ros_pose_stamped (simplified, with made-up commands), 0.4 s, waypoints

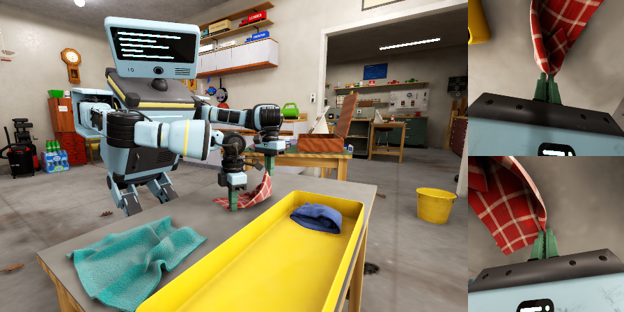R 609 -42 14, -4 2 -100, 89 -45 -4, 3. L 618 154 88, 0 0 -100, -99 15 0, 2. Base. Camera 1068 -535 302, -66 73 -18, 74 67 -2
right_pose: {position: {x: 0.6092, y: -0.0425, z: 0.0135}, orientation: {x: -0.851, y: -0.524, z: 0.014, w: 0.018}}
right_gripper: {position: 0.0030}
left_pose: {position: {x: 0.6184, y: 0.1543, z: 0.0877}, orientation: {x: -0.651, y: 0.759, z: -0.002, w: 0.002}}
left_gripper: {position: 0.0021}
base: {forward: 0.0000, left: 0.0000, turn_left: 0.000}

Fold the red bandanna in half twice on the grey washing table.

right_pose: {position: {x: 0.6038, y: -0.0406, z: 0.0095}, orientation: {x: -0.851, y: -0.525, z: 0.015, w: 0.017}}
right_gripper: {position: 0.0025}
left_pose: {position: {x: 0.6186, y: 0.1543, z: 0.0876}, orientation: {x: -0.650, y: 0.760, z: -0.002, w: 0.001}}
left_gripper: {position: 0.0000}
